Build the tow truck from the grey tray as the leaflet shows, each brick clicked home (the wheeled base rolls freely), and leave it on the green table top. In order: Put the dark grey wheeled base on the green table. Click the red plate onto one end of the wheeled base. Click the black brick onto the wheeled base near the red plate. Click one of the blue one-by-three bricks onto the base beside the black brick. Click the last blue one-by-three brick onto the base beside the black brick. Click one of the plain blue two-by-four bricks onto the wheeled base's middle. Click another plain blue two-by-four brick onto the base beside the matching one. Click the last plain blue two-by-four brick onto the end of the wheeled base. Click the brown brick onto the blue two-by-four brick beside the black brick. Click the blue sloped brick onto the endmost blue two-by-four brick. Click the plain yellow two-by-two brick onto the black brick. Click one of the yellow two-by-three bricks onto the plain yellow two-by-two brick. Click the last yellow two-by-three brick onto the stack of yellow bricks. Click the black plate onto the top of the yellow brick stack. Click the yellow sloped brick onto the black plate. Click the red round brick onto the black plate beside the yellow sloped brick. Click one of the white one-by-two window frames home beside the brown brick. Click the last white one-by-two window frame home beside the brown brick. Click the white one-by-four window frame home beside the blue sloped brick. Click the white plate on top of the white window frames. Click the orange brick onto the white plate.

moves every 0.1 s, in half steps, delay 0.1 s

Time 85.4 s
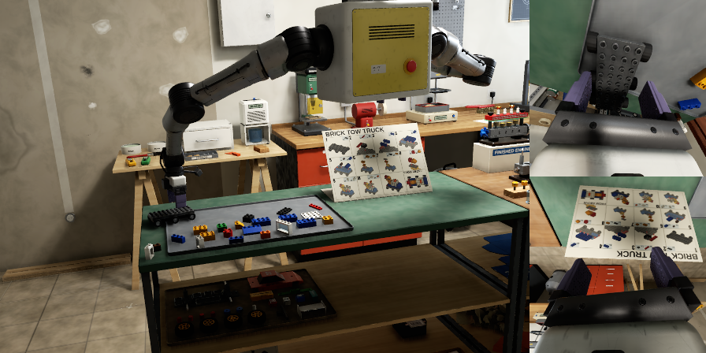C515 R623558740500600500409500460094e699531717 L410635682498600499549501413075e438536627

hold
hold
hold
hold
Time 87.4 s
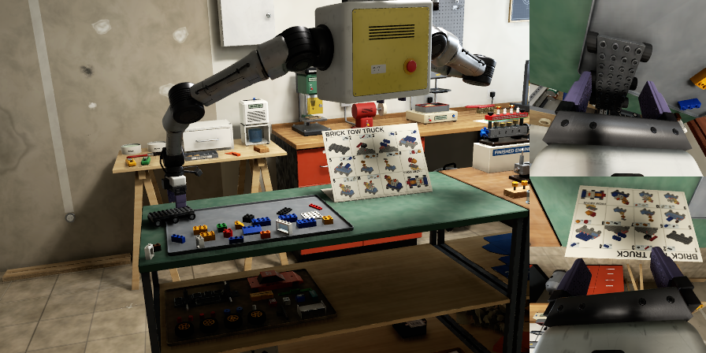C515 R623558740500600500409500460094e699531717 L410635682498600499549501413075e438536627

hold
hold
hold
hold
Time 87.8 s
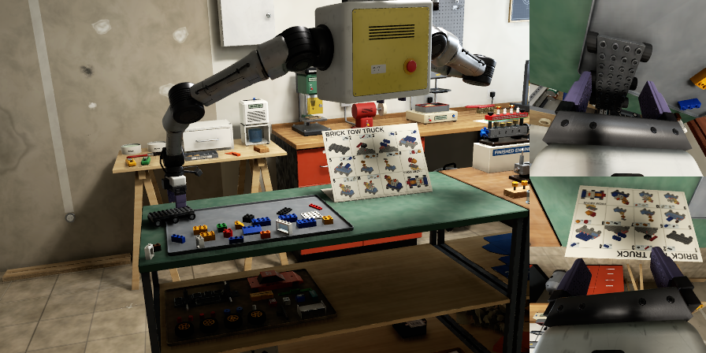C515 R623558740500600500409500460094e699531717 L410635682498600499549501413075e438536627

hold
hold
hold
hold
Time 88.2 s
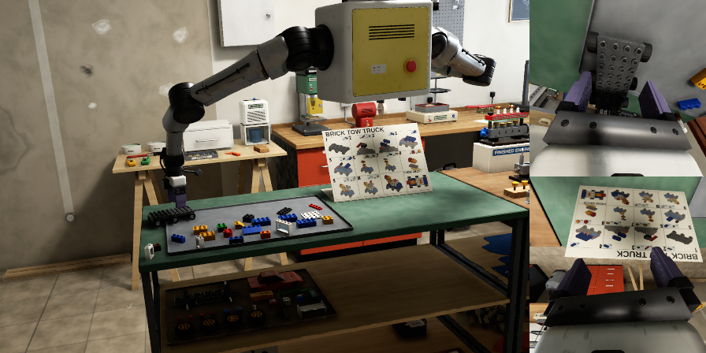C515 R623558740500600500409500460094e699531717 L410635682498600499549501413075e438536627

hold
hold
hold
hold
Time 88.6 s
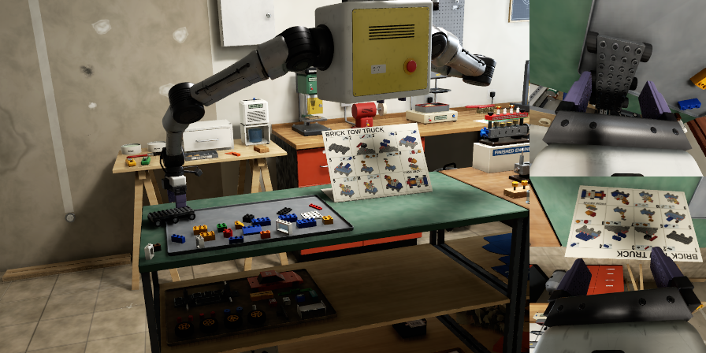C515 R623558740500600500409500460094e699531717 L410635682498600499549501413075e438536627

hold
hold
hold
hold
